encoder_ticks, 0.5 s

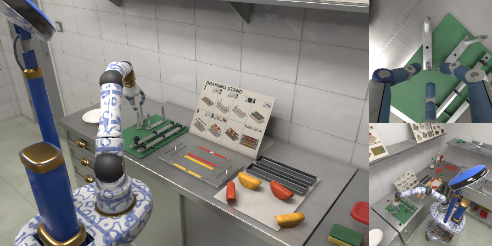R joints -43 40 0 66 -6 54 125, 547 431 1055, 31 17 -94, 22 -97 -11, 35, tips 0 -26 147, 22 13 146, -22 13 146. Torso joints 550. Base. Camera -476 -898 1816, 64 61 -47, 67 -74 -4
1554,2500,2046,2804,1983,2661,3465,35,0,-26,147,22,13,146,-22,13,146,550,0,0,2048

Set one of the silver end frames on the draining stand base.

1553,2511,2044,2819,1983,2634,3466,35,0,-26,147,22,13,146,-22,13,146,550,0,0,2048
